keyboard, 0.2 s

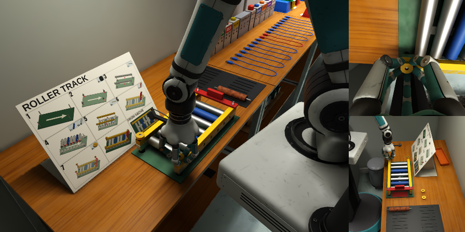R 11 580 527, 0 100 0, 100 0 4, 24, tips 0 -21 147, 21 -6 147, 12 16 147, -11 16 147, -20 -5 146. Base. Camera 662, -1 63 78, 100 1 0

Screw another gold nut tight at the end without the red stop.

> e6 thumb 0 -1 0 index 1 -1 0 middle 1 1 0 ring -1 1 0 little -1 0 0
